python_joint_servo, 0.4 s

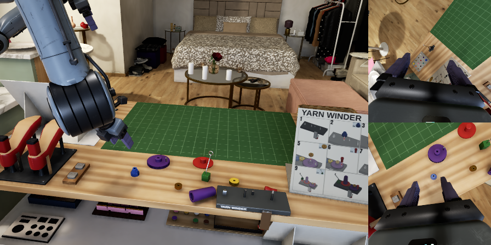R joints -1 34 -64 102 21 -50 -143, 336 -103 162, 53 14 -84, 26 -97 0, 55. L joints 14 22 -9 121 20 -103 144, 532 336 509, 51 23 -83, -34 -83 -45, 94. Torso joints 728. Base. Camera -183 -853 661, 67 60 -43, 67 -74 2
right.servo_j([-0.016, 0.591, -1.118, 1.787, 0.368, -0.866, -2.500])
right.gripper.move(0.055)
left.servo_j([0.245, 0.383, -0.159, 2.114, 0.354, -1.805, 2.513])
left.gripper.move(0.094)
torso.move(0.728)
base.move(0.000, 0.000, 0.000)

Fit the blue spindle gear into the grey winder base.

right.servo_j([-0.016, 0.591, -1.117, 1.788, 0.364, -0.865, -2.498])
left.servo_j([0.247, 0.387, -0.163, 2.112, 0.353, -1.807, 2.518])
base.move(0.019, -0.060, 0.189)
